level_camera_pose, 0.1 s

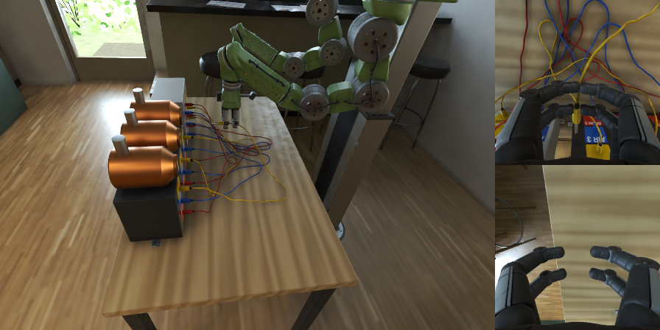R -18 572 1300, 0 100 0, 15 0 -99, 34, tips 19 -25 131, 18 25 131, -18 25 131, -18 -25 131. L -35 524 822, -2 100 -1, 15 0 -99, 0, tips 17 8 131, 18 -4 131, -18 -12 129, -18 11 129. Base. Camera 672, 4 66 75, 100 -6 0
R496643575500600500515500401034t500500500i500500500m500500500r500500500 L491631455498600499515500401000t500500500i500500500m500500500r500500500 B500500500

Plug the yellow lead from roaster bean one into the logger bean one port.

Rt499499500m500501500r500499500 Lt502479482i500530471m500529477r500470477 B501497500
